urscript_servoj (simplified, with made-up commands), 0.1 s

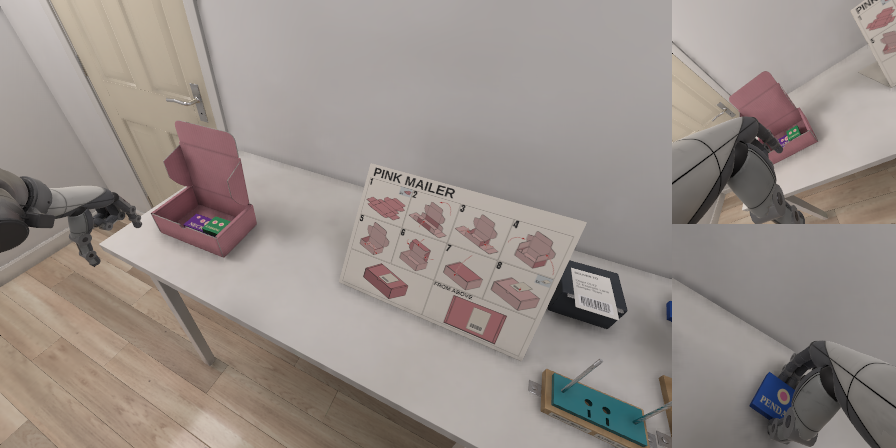R joints 30 74 -52 69 57 -34 48, 625 -723 16, 0 0 -100, 87 -48 0, 50, tips 13 16 134, 25 82 135, 7 83 135, -11 83 132. L joints -8 76 11 129 64 -67 27, 504 480 216, 3 0 -100, -99 14 -3, 58, tips 10 0 134, 16 -102 135, 7 -47 80, -11 -44 71. Torso joints 789. Base. Camera 137 11 644, 73 10 -67, 13 -99 0
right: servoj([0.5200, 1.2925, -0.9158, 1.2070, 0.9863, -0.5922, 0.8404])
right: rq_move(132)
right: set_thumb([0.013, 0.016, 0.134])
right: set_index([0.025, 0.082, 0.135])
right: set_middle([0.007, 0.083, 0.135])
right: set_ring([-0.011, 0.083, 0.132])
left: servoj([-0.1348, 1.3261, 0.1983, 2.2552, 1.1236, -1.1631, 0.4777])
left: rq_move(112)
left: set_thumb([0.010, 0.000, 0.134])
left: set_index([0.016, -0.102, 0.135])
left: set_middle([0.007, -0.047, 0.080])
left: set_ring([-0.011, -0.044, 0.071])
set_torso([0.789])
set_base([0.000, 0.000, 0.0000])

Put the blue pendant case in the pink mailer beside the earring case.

right: servoj([0.5196, 1.2960, -0.9143, 1.2128, 0.9857, -0.5953, 0.8428])
right: rq_move(169)
right: set_thumb([0.014, 0.029, 0.132])
right: set_index([0.025, 0.075, 0.134])
right: set_middle([0.007, 0.078, 0.134])
right: set_ring([-0.011, 0.080, 0.131])
